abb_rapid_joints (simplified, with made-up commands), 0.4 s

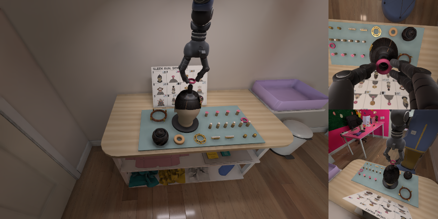R joints 131 16 -118 98 -70 36 63, 753 -5 342, 0 0 -100, -27 96 0, 33, tips 0 -29 177, 15 26 178, -15 27 178. Torso joints 584. Base. Camera 139 13 657, 73 15 -66, 20 -98 0
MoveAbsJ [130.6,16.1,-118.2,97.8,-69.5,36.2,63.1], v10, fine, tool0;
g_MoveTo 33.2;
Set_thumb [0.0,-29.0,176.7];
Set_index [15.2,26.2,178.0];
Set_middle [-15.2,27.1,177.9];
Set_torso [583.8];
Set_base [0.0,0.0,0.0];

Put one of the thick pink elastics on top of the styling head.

MoveAbsJ [128.2,16.2,-118.6,99.2,-67.8,33.4,65.3], v100, fine, tool0;
g_MoveTo 18.4;
Set_thumb [0.0,-22.6,175.0];
Set_index [15.2,21.6,177.0];
Set_middle [-15.2,22.8,176.7];
Set_torso [584.7];
Set_base [0.0,0.1,0.0];
